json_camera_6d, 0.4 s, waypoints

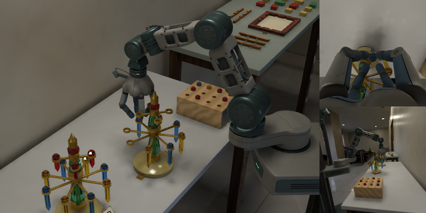R -76 24 1783, -1 85 53, 97 -11 20, 30, tips 0 -24 157, 24 0 157, 0 24 157, -24 0 157. Base. Camera 1142, 2 -85 -53
{"arm": {"position": [-0.076, 0.024, 1.783], "rotation": [-0.232, -0.518, 0.823, 0.973, -0.114, 0.202], "gripper": 0.030, "thumb": [0.000, -0.024, 0.157], "index": [0.024, 0.000, 0.157], "middle": [0.000, 0.024, 0.157], "ring": [-0.024, 0.000, 0.157]}, "base": [0.000, 0.000, 0.000]}

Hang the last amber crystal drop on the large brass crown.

{"arm": {"position": [-0.097, -0.029, 1.811], "rotation": [-0.231, -0.518, 0.824, 0.973, -0.115, 0.201], "gripper": 0.031, "thumb": [0.000, -0.025, 0.158], "index": [0.024, 0.000, 0.157], "middle": [0.000, 0.024, 0.157], "ring": [-0.025, 0.000, 0.158]}, "base": [0.000, 0.000, 0.000]}
